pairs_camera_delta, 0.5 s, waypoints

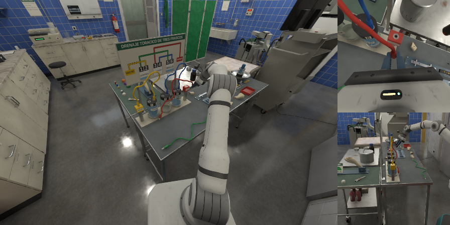R 211 -229 952, -37 30 88, 53 -72 46, 14. Base. Camera 700, 0 -72 -69

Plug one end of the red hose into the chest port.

position x=-43 y=-39 z=+29 rotation rx=+1.6 ry=-3.5 rz=+22.9 grip=-14
